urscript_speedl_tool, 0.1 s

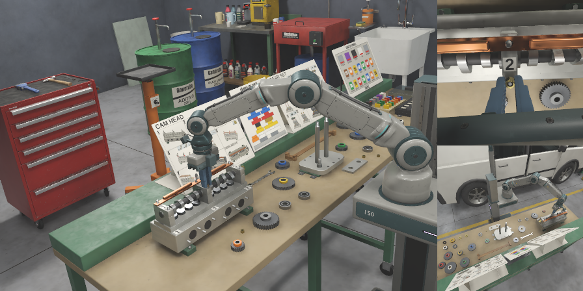R -107 723 1359, 1 100 0, 65 -1 76, 12. Base. Camera 906, -4 40 92, 100 9 0

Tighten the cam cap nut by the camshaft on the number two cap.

speedl(in_tool([0.000, 0.000, 0.000, -0.01, -0.02, 1.32]), a=5)
rq_move(255)
set_base([0.000, 0.000, 0.00])
